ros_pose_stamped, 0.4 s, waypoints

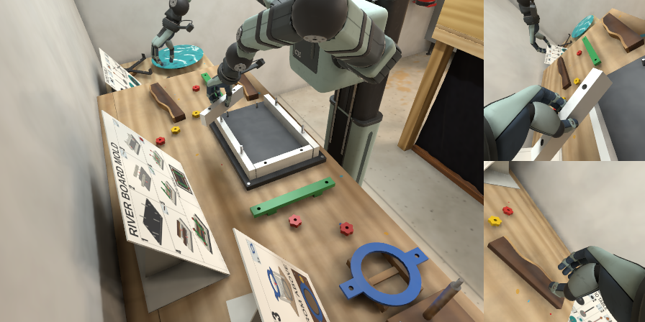R 499 -383 173, 1 1 -100, 99 12 1, 25, tips 13 20 104, 18 58 105, 3 58 105, -11 58 102. L 395 -26 163, 0 0 -100, -45 89 0, 15, tips 12 -25 105, 18 -52 105, 4 -52 105, -10 -50 103. Base. Camera 612 758 681, -23 -69 -69, -92 38 -7
right_pose: {position: {x: 0.4992, y: -0.3825, z: 0.1727}, orientation: {x: 0.663, y: 0.749, z: 0.006, w: 0.002}}
right_gripper: {position: 0.0253}
right_thumb: {thumb_x: 0.0130, thumb_y: 0.0204, thumb_z: 0.1044}
right_index: {index_x: 0.0178, index_y: 0.0583, index_z: 0.1050}
right_middle: {middle_x: 0.0030, middle_y: 0.0583, middle_z: 0.1052}
right_ring: {ring_x: -0.0110, ring_y: 0.0582, ring_z: 0.1021}
left_pose: {position: {x: 0.3951, y: -0.0263, z: 0.1631}, orientation: {x: 0.233, y: -0.973, z: -0.001, w: 0.001}}
left_gripper: {position: 0.0146}
left_thumb: {thumb_x: 0.0123, thumb_y: -0.0247, thumb_z: 0.1045}
left_index: {index_x: 0.0176, index_y: -0.0519, index_z: 0.1053}
left_middle: {middle_x: 0.0039, middle_y: -0.0519, middle_z: 0.1054}
left_ring: {ring_x: -0.0102, ring_y: -0.0503, ring_z: 0.1026}
base: {forward: 0.0000, left: 0.0000, turn_left: 0.000}

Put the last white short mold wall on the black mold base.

right_pose: {position: {x: 0.4993, y: -0.3828, z: 0.1725}, orientation: {x: 0.663, y: 0.749, z: 0.006, w: 0.002}}
right_gripper: {position: 0.0254}
right_thumb: {thumb_x: 0.0128, thumb_y: 0.0205, thumb_z: 0.1044}
right_index: {index_x: 0.0178, index_y: 0.0587, index_z: 0.1050}
right_middle: {middle_x: 0.0030, middle_y: 0.0578, middle_z: 0.1054}
right_ring: {ring_x: -0.0110, ring_y: 0.0582, ring_z: 0.1020}
left_pose: {position: {x: 0.3069, y: -0.1242, z: 0.1202}, orientation: {x: 0.005, y: -1.000, z: 0.002, w: -0.003}}
left_gripper: {position: 0.0000}
left_thumb: {thumb_x: 0.0140, thumb_y: -0.0506, thumb_z: 0.0945}
left_index: {index_x: 0.0172, index_y: -0.0358, index_z: 0.0988}
left_middle: {middle_x: 0.0040, middle_y: -0.0478, middle_z: 0.1039}
left_ring: {ring_x: -0.0097, ring_y: -0.0447, ring_z: 0.1006}
base: {forward: -0.0001, left: 0.0002, turn_left: 0.000}
